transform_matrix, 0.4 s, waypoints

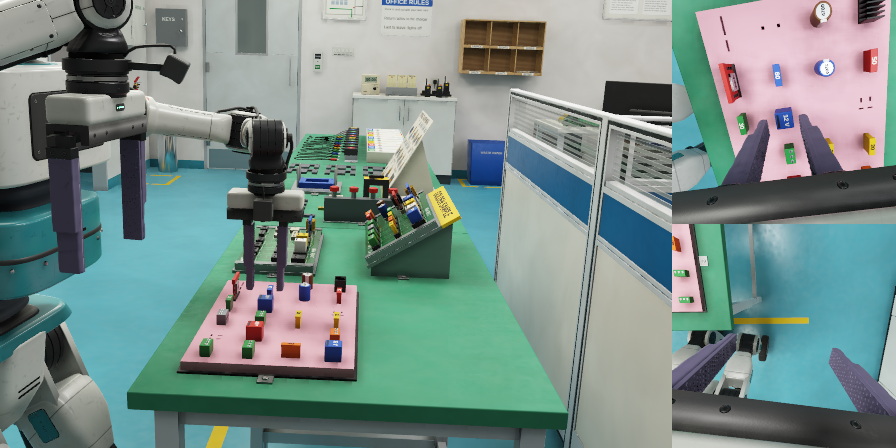R 360 -301 1061, 0 0 -100, 0 -100 0, 128. L 408 166 871, 0 0 -100, 99 15 0, 42. Base. Camera 753 -1013 1280, -18 96 -24, 98 19 3
right matrix: 1.000 0.000 0.000 0.360 0.000 -1.000 0.000 -0.301 0.000 0.000 -1.000 1.061; gripper: 0.128
left matrix: -0.152 0.988 -0.002 0.408 0.988 0.152 0.000 0.166 0.000 -0.002 -1.000 0.871; gripper: 0.042
base: 0.000 0.000 0.000

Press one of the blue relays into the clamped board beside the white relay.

left matrix: -0.151 0.989 -0.001 0.409 0.989 0.151 -0.001 0.167 -0.001 -0.001 -1.000 0.855; gripper: 0.035
